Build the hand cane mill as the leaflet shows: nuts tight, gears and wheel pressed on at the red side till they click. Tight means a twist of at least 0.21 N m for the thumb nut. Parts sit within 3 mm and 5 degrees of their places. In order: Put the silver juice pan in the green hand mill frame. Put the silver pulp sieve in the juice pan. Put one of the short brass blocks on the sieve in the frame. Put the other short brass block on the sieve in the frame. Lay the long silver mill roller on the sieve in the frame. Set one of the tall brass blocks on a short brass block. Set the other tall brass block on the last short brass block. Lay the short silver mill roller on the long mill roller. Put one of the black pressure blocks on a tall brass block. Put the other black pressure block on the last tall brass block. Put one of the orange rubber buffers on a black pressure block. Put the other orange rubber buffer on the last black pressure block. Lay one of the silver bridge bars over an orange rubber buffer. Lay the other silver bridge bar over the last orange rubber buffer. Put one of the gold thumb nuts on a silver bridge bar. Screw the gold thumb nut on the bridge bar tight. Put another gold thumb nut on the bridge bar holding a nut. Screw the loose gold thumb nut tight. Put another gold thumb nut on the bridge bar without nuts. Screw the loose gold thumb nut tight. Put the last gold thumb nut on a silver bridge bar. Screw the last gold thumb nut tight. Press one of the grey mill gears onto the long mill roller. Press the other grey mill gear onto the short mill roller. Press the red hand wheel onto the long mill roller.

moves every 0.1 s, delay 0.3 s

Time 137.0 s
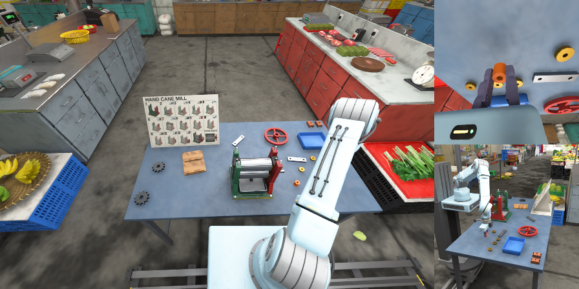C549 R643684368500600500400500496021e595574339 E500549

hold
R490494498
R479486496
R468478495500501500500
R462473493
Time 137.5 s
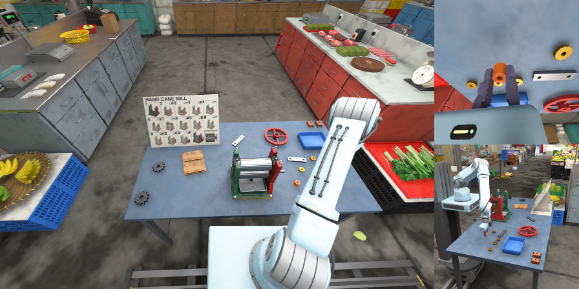C549 R643683368500600500400500495021e594573339 E500549

R456469492
R453468492
R452468492e460466486
R452468492e459468484
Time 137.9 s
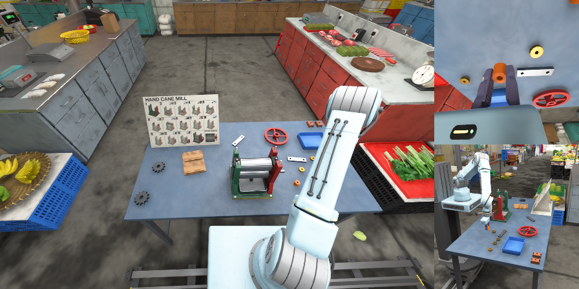C549 R631675366500600500400500497021e585562336 E500549

R452467492e460469480
R452467492e461470476
R453467492e462473474
R453467492500501501500
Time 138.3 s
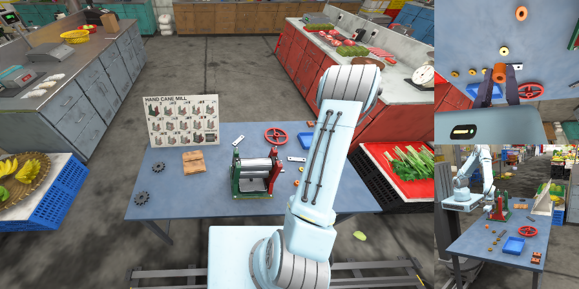C549 R610661362500600500400500496021e569547330 E500549

R452467491
R452468491
R453470492
R454474493
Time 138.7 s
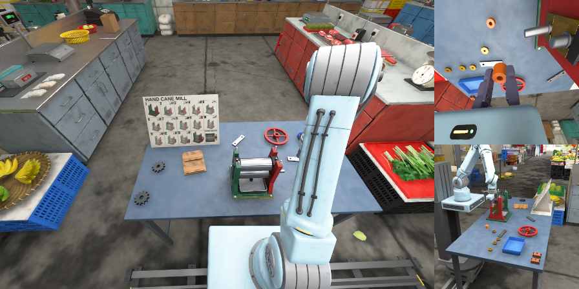C549 R590646359500600500400500497021e552534318 E500549

R462489494
R472504495
R485511498
R495511499
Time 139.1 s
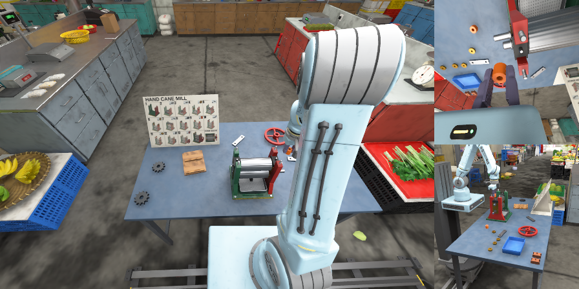C549 R570633355500600500400500497021e541525303 E500549

R500507500
hold
hold
R500500501
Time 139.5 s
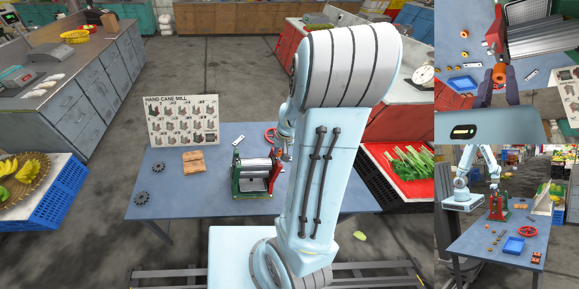C549 R562636354500600500400500497021e538526303 E500549

hold
hold
hold
R500507499
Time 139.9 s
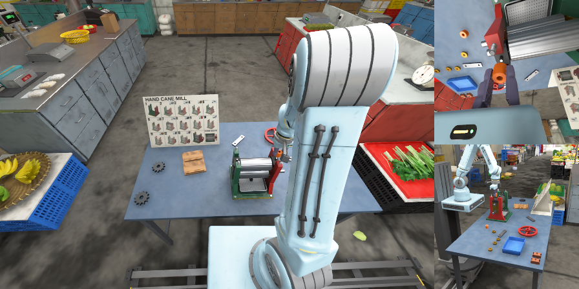C549 R562637354499600500400499497021e538526303 E500549

R500513499500501499500
R500514500
R499512500
R500511500
R500510500
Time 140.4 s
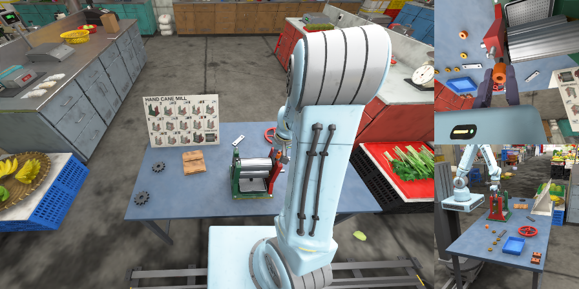C549 R562640354500600500400500498021e538527305 E500549

hold
hold
hold
R500501500499500500515
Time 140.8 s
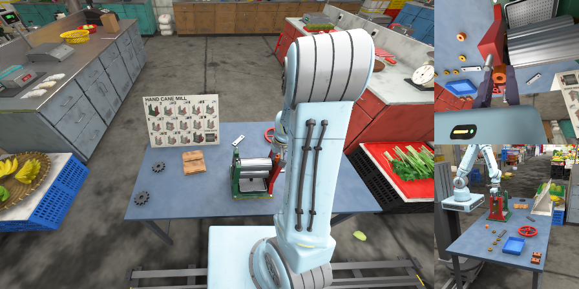C549 R562644354500600500400500498021e538529309 E500549

R500501500500500500508
R500500500500500500500
hold
hold
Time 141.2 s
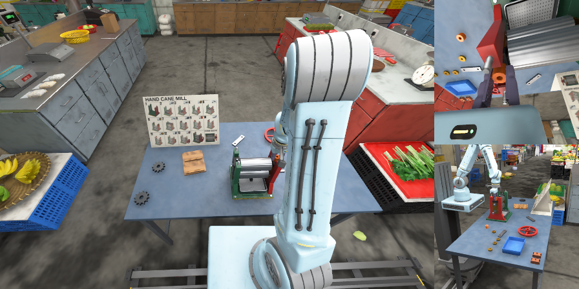C549 R562645354500600499400500498022e538529310 E500549

hold
R499500500
hold
hold
hold
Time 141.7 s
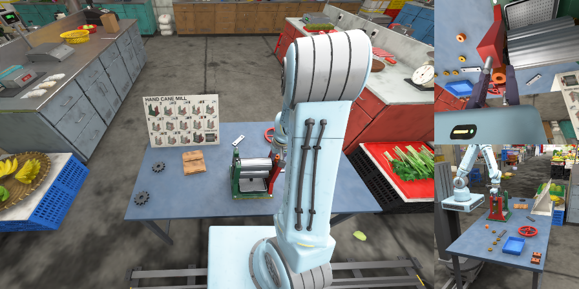C549 R562645354500600499400500498029e538529310 E500549

R500488500
R502477500500500500509
R508473499
R518479498e505493487
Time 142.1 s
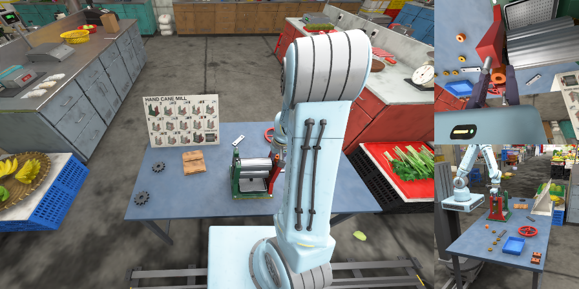C549 R561644354500600499400500498029e538529310 E500549

R535494496e512500501
R548510494e520506515
R554523494e527512526
R552532494500499500500e531517531
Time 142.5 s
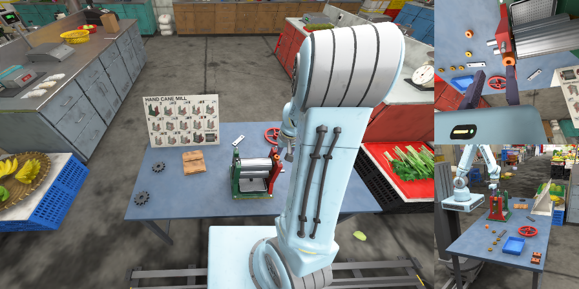C549 R567635353500600500400500498038e539525303 E500549

R543542494
R534550495
R524555497
R516556498
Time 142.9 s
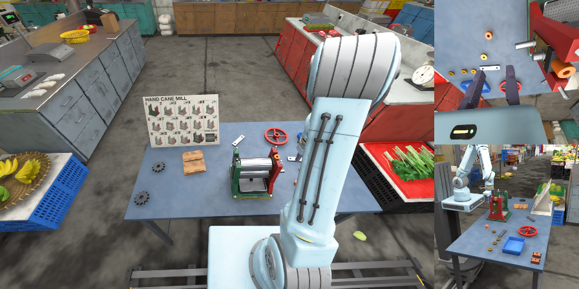C549 R589646350500600499400500497038e550530312 E500549

R508550499
R503541500
R500529500
R499517500
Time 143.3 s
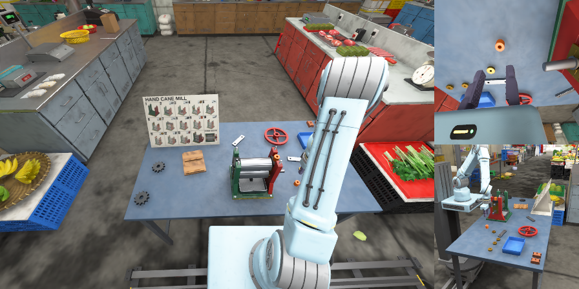C549 R599669349500600499400500497038e567543327 E500549

R499508500
hold
hold
hold
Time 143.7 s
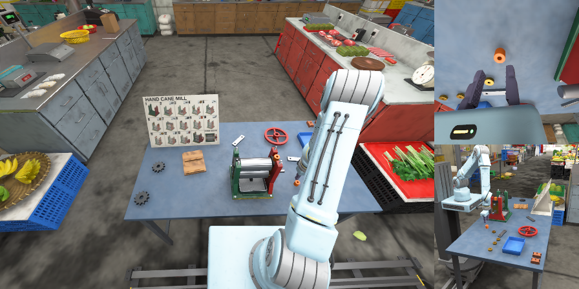C549 R599680349500600500400500497038e576552332 E500549

hold
R501511500
R501521500500499500500
R501525500
R500521500
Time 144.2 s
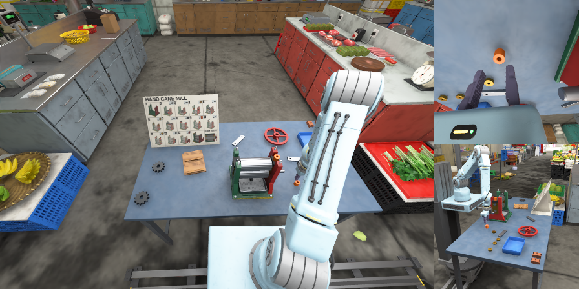C549 R599680349500600500400500497038e576552333 E500549

R500517500
R500512501
R500506500
hold
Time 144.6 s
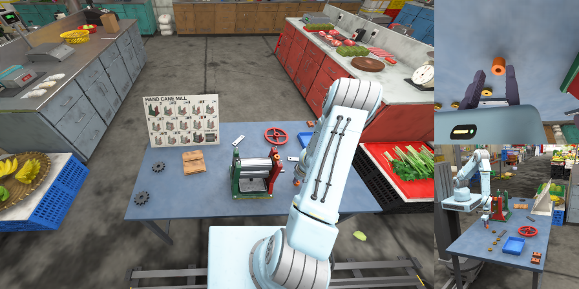C549 R599690349500600500400500496038e582559336 E500549

hold
R500500500500500500476
hold
hold
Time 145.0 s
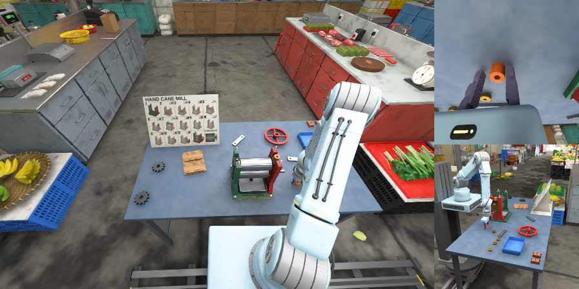C549 R599693349500600500400500496038e585562337 E500549

hold
hold
hold
R500498500
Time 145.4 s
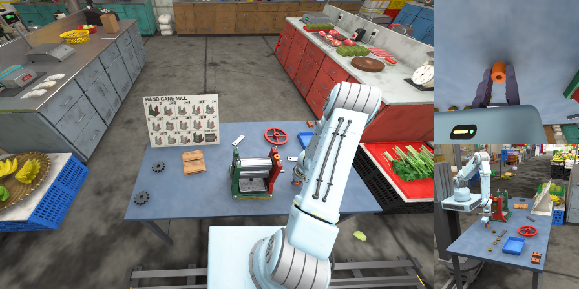C549 R599693349500600500400500497023e585562337 E500549

R500491500
R500483500
R500480500
R500482500
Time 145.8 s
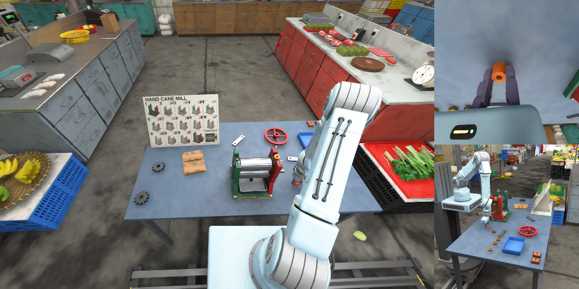C549 R599692349500600500400500497022e584562337 E500549

R500487500
R500492500
R500496500
R500499500
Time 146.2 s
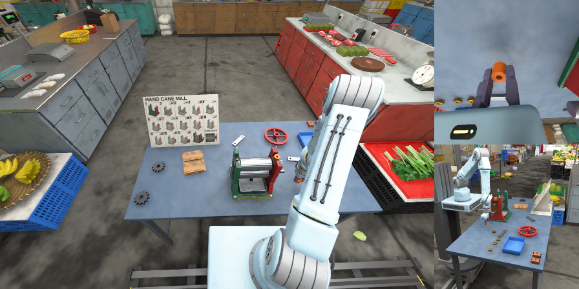C549 R599684349500600500400500496022e580556334 E500549

hold
hold
R500486500e489490496
R500471500e478479490
R498457500e470471483
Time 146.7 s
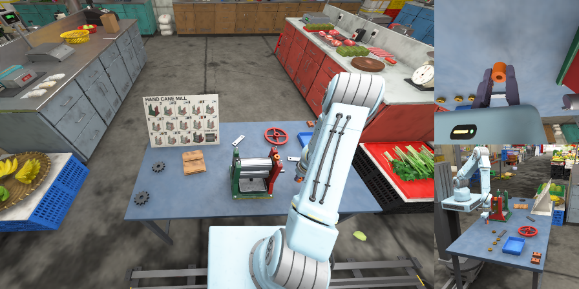C549 R599683349500600500400500496022e578554333 E500549

R497448500500500500500
R493442501
R488440501500500500500
R480442501
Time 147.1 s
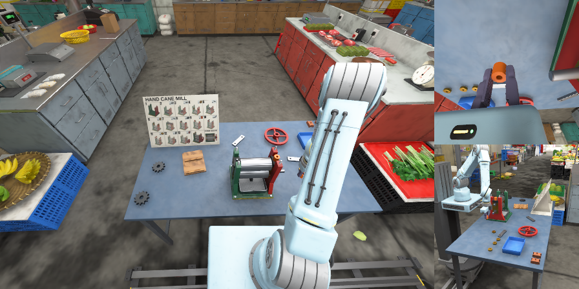C549 R599669349500600500400500496022e570547329 E500549

R472445502
R462453502
R454462503
R446472503
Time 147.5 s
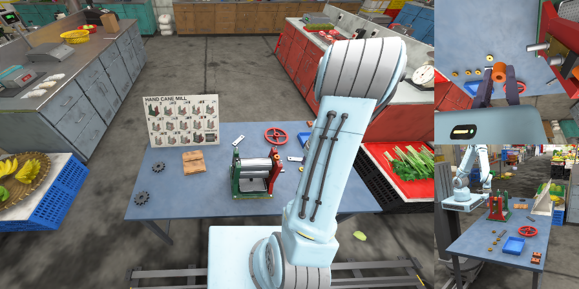C549 R592644349500600501400501497022e555532314 E500549

R442481503
R439490504
R438496504500500501490e479497488
R437499503
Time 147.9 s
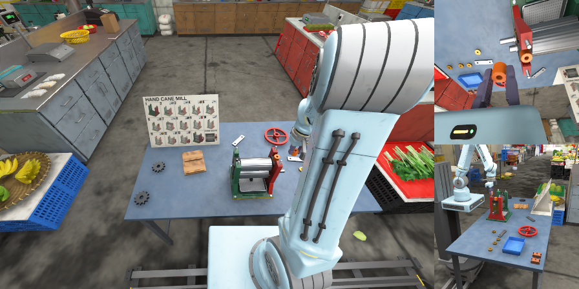C549 R571628351501600500400501497022e544523298 E500549

R437500503500500500500
R438503503
R442506504
R453514503
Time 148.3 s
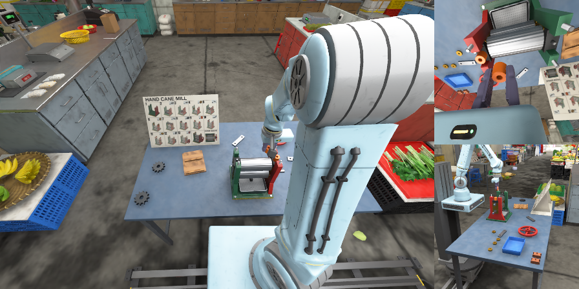C549 R544627352500600500400500497022e535522292 E500549

R467521502
R483520501
R495515500
R500508500
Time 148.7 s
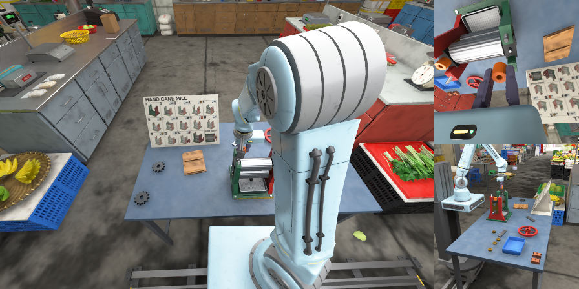C549 R522631353501600500400501497022e526523293 E500549

R500503500
R500501500
hold
hold
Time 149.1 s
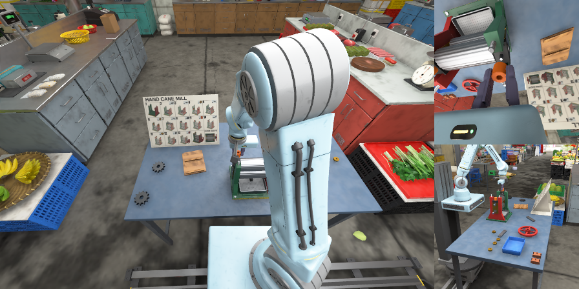C549 R519637354500600500400500497022e522526297 E500549

hold
R501506498500501500500
R501513497499501500500
R500514498
R500512499
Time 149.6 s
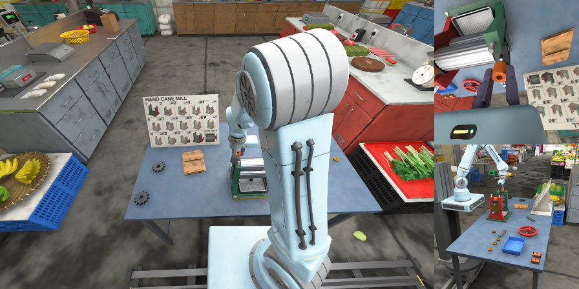C549 R519637354500600500400500497022e521526297 E500549

R500511500
R500510500
R500507500
hold
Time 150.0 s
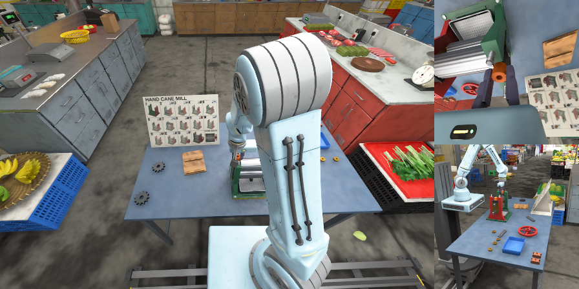C549 R519642353500600499400500498022e520528301 E500549

hold
hold
R500500500500500500514
R500500500500500500508
hold
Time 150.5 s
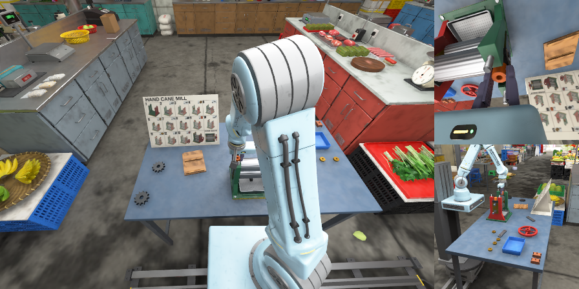C549 R519645353501600499400500498022e519529303 E500549

hold
hold
R499500500
hold
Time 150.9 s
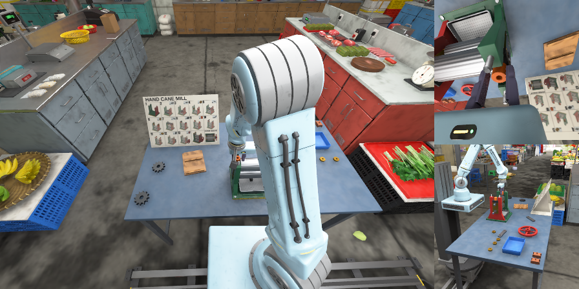C549 R519645353500600499400500498030e519529303 E500549

hold
hold
R500488500
R500476501500501500508
R501468503500502501500
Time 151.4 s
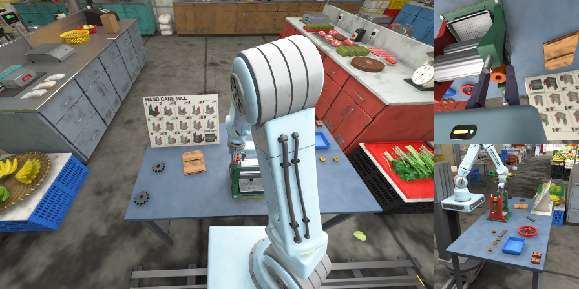C549 R519645353501600499400500498030e519529303 E500549

R503469509500504501500
R507475525500507500500
R512484542500510499500e493510519
R515498554500513500500e487519535
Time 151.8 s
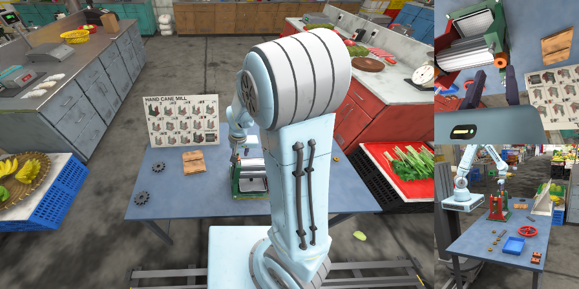C549 R519634354500600499400500500038e522526297 E500549

R516510556500514500500
R516518556500515500500
R514524555501516500500
R512528554501516500500
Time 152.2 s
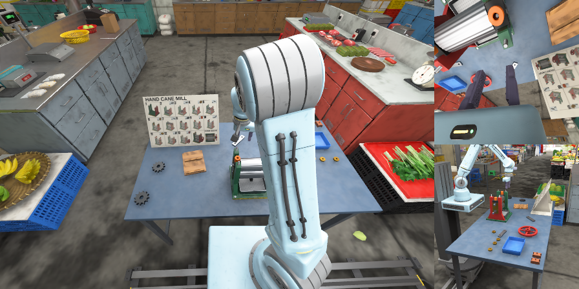C549 R525630372500600499401500516038e520529304 E500549

R510532552501516500500
R507536549501515500500
R505539548501515500500
R503542546501515500500
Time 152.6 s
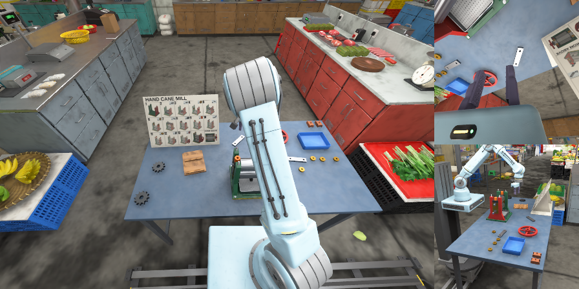C549 R530640395500600499408501538038e517544325 E500549

R501544543501514501500
R499546539501512501500
R498546532501509500500
R498543519501505500500
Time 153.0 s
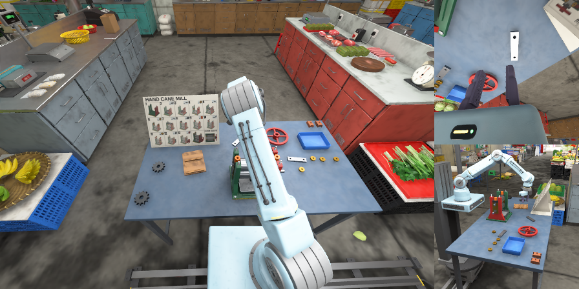C549 R533657416500600499418501558038e517565343 E500549

R499538507
R500527501
R500517500
R500509500500501500500
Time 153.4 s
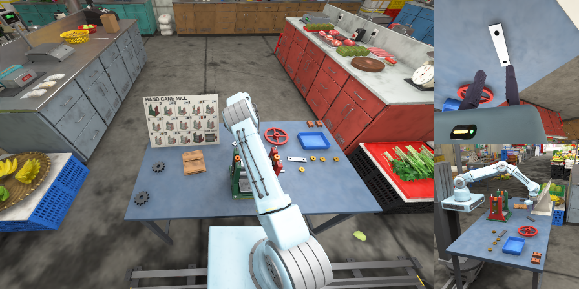C549 R532676427500600500425500566038e520587354 E500549

hold
hold
hold
hold
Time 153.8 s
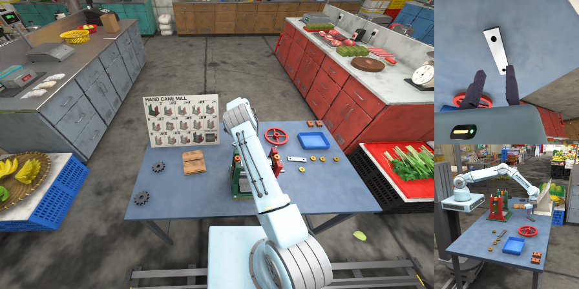C549 R532682427500600500426500567038e520592356 E500549

R500511500500499500500e498509502
R500522500e497517503
R499527501e500519504
R499522501e501515503
R500516500
R501513500
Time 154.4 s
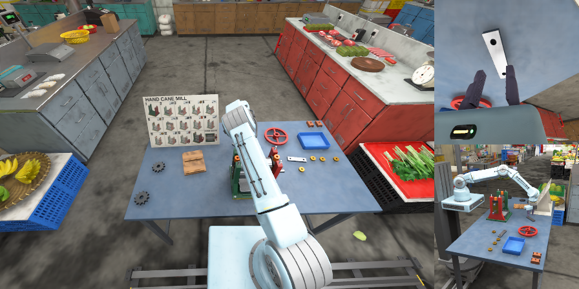C549 R532687427500600500425500566038e519596357 E500549

R500506500
hold
hold
R500500500500500500478
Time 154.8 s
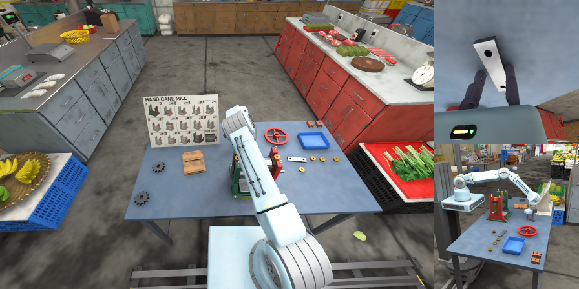C549 R532695427500600500425500566038e520602358 E500549

hold
hold
hold
R500499500
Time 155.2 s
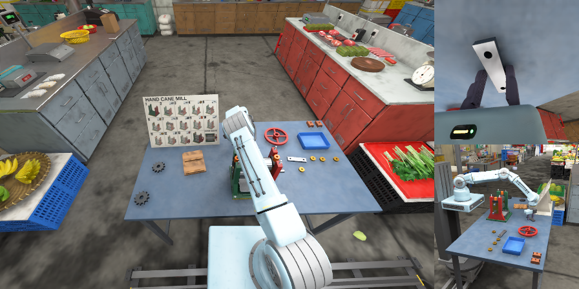C549 R532695427500600500425500566031e520602358 E500549

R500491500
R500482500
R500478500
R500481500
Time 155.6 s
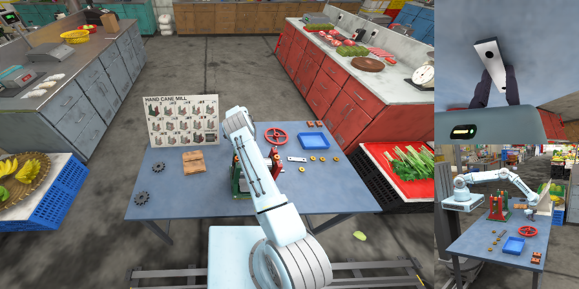C549 R532695427500600500425500566025e520602358 E500549

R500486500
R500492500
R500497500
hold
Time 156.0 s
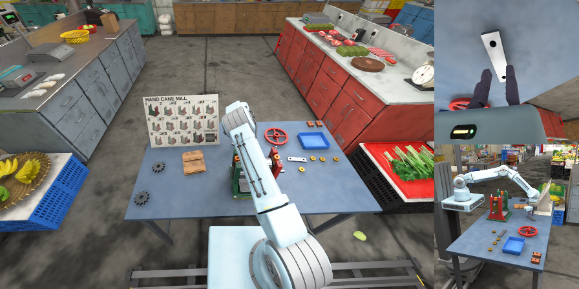C549 R532687427500600500425500566026e519596357 E500549

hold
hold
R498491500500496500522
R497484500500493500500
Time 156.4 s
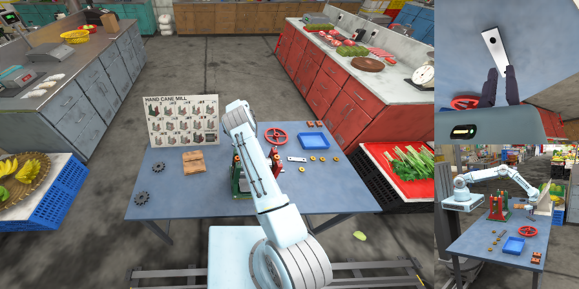C549 R532685427500600500425500566016e519595356 E500549

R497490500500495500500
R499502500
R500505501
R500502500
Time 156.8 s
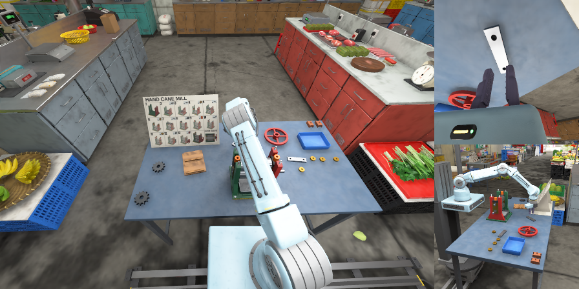C549 R531681427500600500421500562029e519592356 E500549

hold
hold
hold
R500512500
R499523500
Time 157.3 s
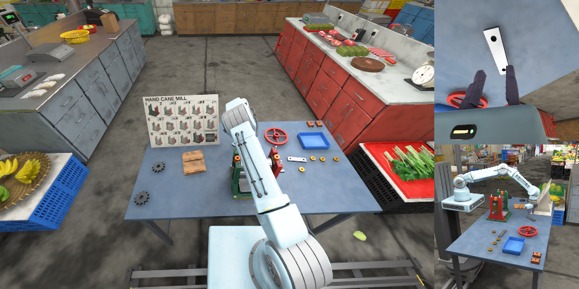C549 R531682427500600500421500561038e519593356 E500549

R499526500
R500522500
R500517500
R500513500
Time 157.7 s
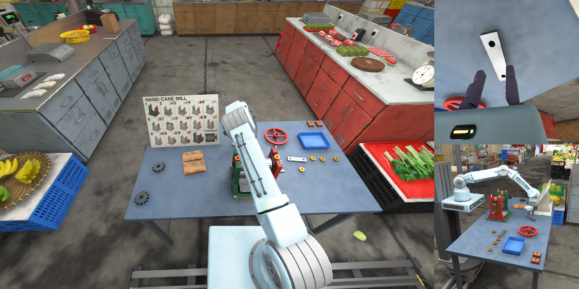C549 R531689427500600500421500561038e520596357 E500549

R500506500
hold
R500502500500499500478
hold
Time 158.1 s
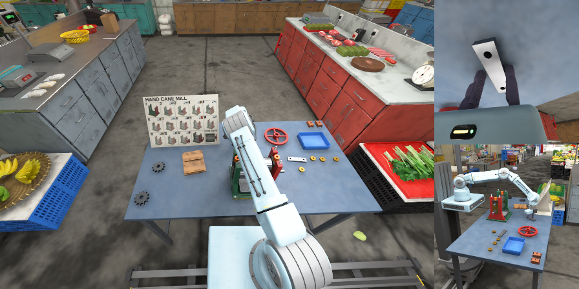C549 R531695427500600500421500561038e520601358 E500549

hold
hold
hold
hold
